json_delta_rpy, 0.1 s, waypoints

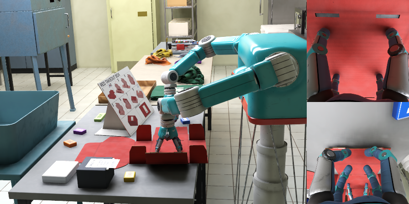R 437 -301 50, -1 30 -95, -71 67 22, 40, tips 0 -27 123, 27 0 123, 0 27 123, -26 0 123. L 434 32 12, 0 0 -100, 69 72 0, 126, tips 0 73 123, 73 0 123, 0 -73 123, -73 0 123. Base. Camera 333 1661 714, 9 -96 -28, -100 -8 -4

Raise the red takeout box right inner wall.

{"right": {"position": {"x": 1.1, "y": 0.8, "z": -28.7}, "rotation": {"roll": 0.9, "pitch": 0.0, "yaw": 0.0}, "index": {"index_x": -0.2, "index_y": 0.0, "index_z": 0.1}, "middle": {"middle_x": 0.0, "middle_y": 0.3, "middle_z": 0.1}, "ring": {"ring_x": 0.2, "ring_y": 0.0, "ring_z": 0.0}}, "left": {"position": {"x": -1.6, "y": 0.4, "z": -12.6}, "rotation": {"roll": 0.0, "pitch": 0.0, "yaw": -0.1}, "grip": 0.93, "thumb": {"thumb_x": 0.0, "thumb_y": -5.8, "thumb_z": 2.1}, "index": {"index_x": -7.5, "index_y": 0.0, "index_z": 3.5}, "middle": {"middle_x": 0.0, "middle_y": 3.5, "middle_z": 1.6}, "ring": {"ring_x": 4.0, "ring_y": 0.0, "ring_z": 1.9}}, "base": {"forward": -0.6, "left": 0.0, "turn_left": 0.0}}
